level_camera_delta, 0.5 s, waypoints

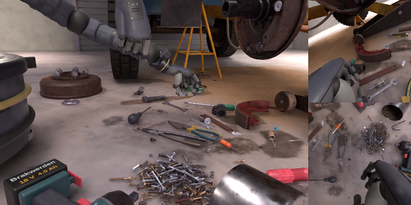R -56 38 624, -28 61 74, 38 78 -50, 22, tips 17 21 106, 17 73 107, 6 43 74, -10 40 66, -22 39 59. L 137 227 854, 30 94 -17, -89 21 -40, 7, tips 18 -31 107, 18 -63 108, 7 -44 74, -10 -40 66, -22 -39 59. Camera 327, 0 29 96, 100 -1 0

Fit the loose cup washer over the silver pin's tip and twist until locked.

R500500500500500500499t500500500i500499500m500500499r500500500l500500500 L498498499500500500500t500500500i500500500m500500500r500500499l500500500
